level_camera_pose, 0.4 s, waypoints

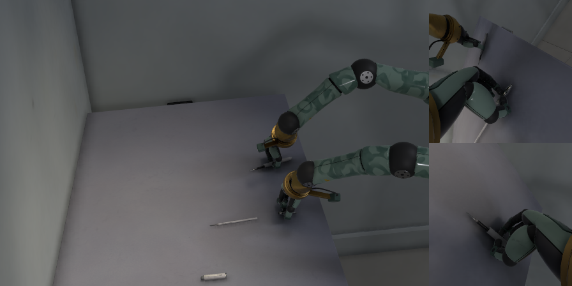R 77 1023 1621, 0 100 0, -27 0 96, 0, tips 14 30 89, 16 47 91, 6 37 53. L 85 1020 1395, -30 95 -4, 13 0 -99, 0, tips 15 -29 90, 16 -46 91, 5 -37 58. Camera 1022, -4 50 86, 100 8 0
R519756655500600500473500596000t500500500i500500500m500500500 L521755599470595496513500401000t500500500i500500500m500500500

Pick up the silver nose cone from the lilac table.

R520752655500600500473500596000t502513493i502487492 L521752599470595496513500401000t500497499i500503499m500500498
